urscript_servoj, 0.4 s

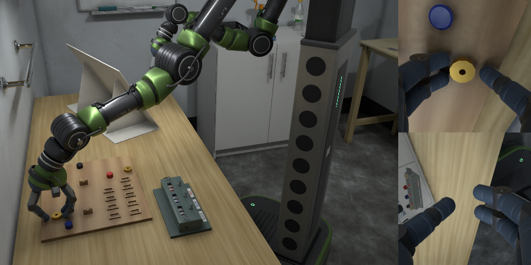R joints -43 17 100 13 -81 162, 448 154 174, -4 -3 -100, -45 -89 5, 18, tips 0 -18 146, 12 17 147, -12 17 147. L joints 70 38 40 12 -39 161, 318 837 27, 0 0 -100, 53 85 0, 30, tips 0 24 145, 12 -23 147, -12 -23 146. Torso joints 669. Base. Camera -430 1357 710, 45 -76 -47, -86 -52 1
servoj([-0.7452, 0.2893, 1.7440, 0.2320, -1.4214, 2.8299]) # right
rq_move(219) # right
set_thumb([0.000, -0.018, 0.146]) # right
set_index([0.012, 0.017, 0.147]) # right
set_middle([-0.012, 0.017, 0.147]) # right
servoj([1.2266, 0.6627, 0.7043, 0.2147, -0.6894, 2.8141]) # left
rq_move(195) # left
set_thumb([0.000, 0.024, 0.145]) # left
set_index([0.012, -0.023, 0.147]) # left
set_middle([-0.012, -0.023, 0.146]) # left
set_torso([0.669])
set_base([0.000, 0.000, 0.0000])

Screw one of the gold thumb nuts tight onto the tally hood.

rq_move(218) # right
servoj([1.2267, 0.6626, 0.7028, 0.2151, -0.6877, 2.8135]) # left
rq_move(226) # left
set_thumb([0.000, 0.015, 0.145]) # left
set_index([0.012, -0.013, 0.147]) # left
set_middle([-0.012, -0.016, 0.146]) # left
set_base([0.000, 0.000, -0.0005])
